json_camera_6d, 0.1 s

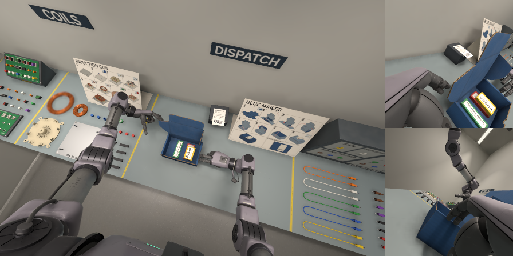R 82 193 863, -58 11 80, -75 -44 -49, 79, tips 15 3 125, 25 96 125, 5 97 124, -11 40 66, -27 38 60. L -216 -4 843, 44 85 27, -69 52 -50, 96, tips 15 12 123, 26 -106 124, 5 -106 126, -11 -40 67, -27 -38 60. Base. Camera 1788, 0 -36 -93
{"right": {"position": [0.082, 0.193, 0.863], "rotation": [-0.302, 0.890, -0.341, -0.753, -0.442, -0.487], "gripper": 0.079, "thumb": [0.015, 0.003, 0.125], "index": [0.025, 0.096, 0.125], "middle": [0.005, 0.097, 0.124], "ring": [-0.011, 0.040, 0.066], "little": [-0.027, 0.038, 0.060]}, "left": {"position": [-0.216, -0.004, 0.843], "rotation": [0.567, -0.031, -0.823, -0.693, 0.521, -0.498], "gripper": 0.096, "thumb": [0.015, 0.012, 0.123], "index": [0.026, -0.106, 0.124], "middle": [0.005, -0.106, 0.126], "ring": [-0.011, -0.040, 0.067], "little": [-0.027, -0.038, 0.060]}, "base": [0.000, 0.000, 0.000]}

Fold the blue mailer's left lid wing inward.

{"right": {"position": [0.079, 0.197, 0.869], "rotation": [-0.308, 0.885, -0.348, -0.767, -0.448, -0.460], "gripper": 0.063, "thumb": [0.015, 0.003, 0.124], "index": [0.024, 0.087, 0.126], "middle": [0.005, 0.087, 0.126], "ring": [-0.011, 0.040, 0.066], "little": [-0.027, 0.038, 0.060]}, "left": {"position": [-0.216, -0.005, 0.841], "rotation": [0.567, -0.031, -0.823, -0.692, 0.524, -0.497], "gripper": 0.096, "thumb": [0.015, 0.012, 0.124], "index": [0.026, -0.106, 0.124], "middle": [0.005, -0.106, 0.125], "ring": [-0.011, -0.040, 0.066], "little": [-0.027, -0.038, 0.059]}, "base": [0.000, 0.000, 0.000]}
